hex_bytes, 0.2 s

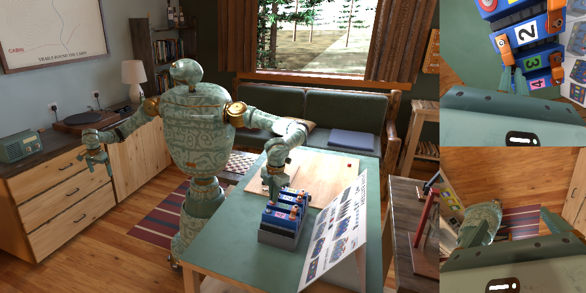R -647 753 1365, 3 100 9, -93 -1 36, 110. L 196 657 957, 0 100 0, 54 0 -84, 9. Base. Camera 802, -1 41 91, 100 2 0

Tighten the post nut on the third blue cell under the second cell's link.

8008008008008008000007FE7FC80080B7F6D0FFFC800800800
